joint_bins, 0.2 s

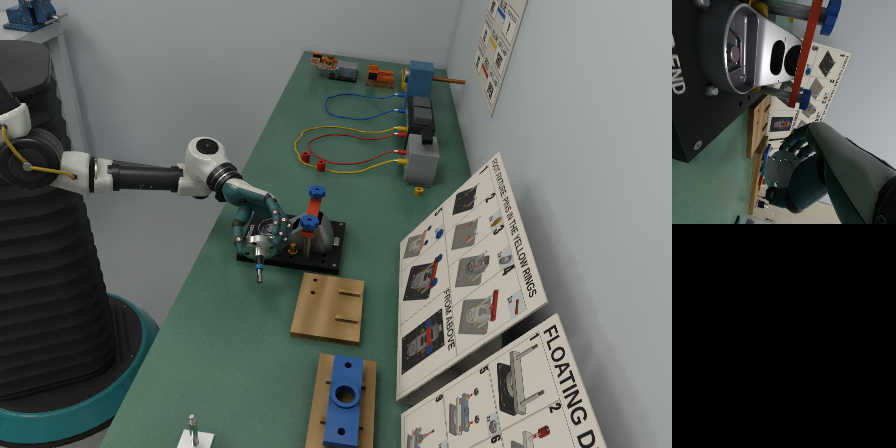R joints 12 13 69 -62 -60 21, 465 -500 916, -23 -86 -45, 95 -30 9, 53, tips 16 11 124, 21 78 126, 4 81 125, -12 76 122, -28 76 109. Torso joints 442. Base. Camera 247 -1192 1511, 38 71 -59, 91 -41 10

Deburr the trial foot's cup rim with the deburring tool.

129 125 115 136 110 140 102 128 128 128 128 128 128 128 128 128 128 128 128 128 128 128 128 128 128 128
